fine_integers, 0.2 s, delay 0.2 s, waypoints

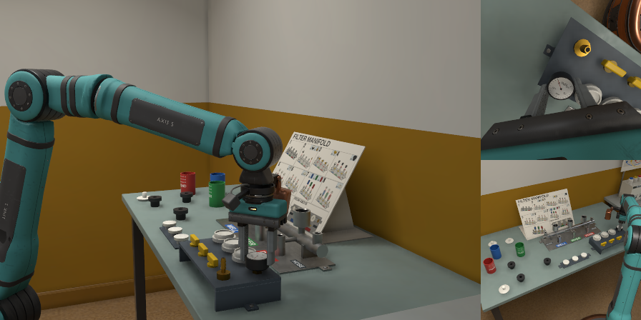R 642 -397 81, 0 0 -100, -76 65 0, 49. Camera 380 -1315 439, 24 96 -16, 97 -24 0
64230,-39686,8065,13223,-28481,-10,4910

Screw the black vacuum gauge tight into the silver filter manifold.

64274,-39414,10341,13197,-28510,-74,4305
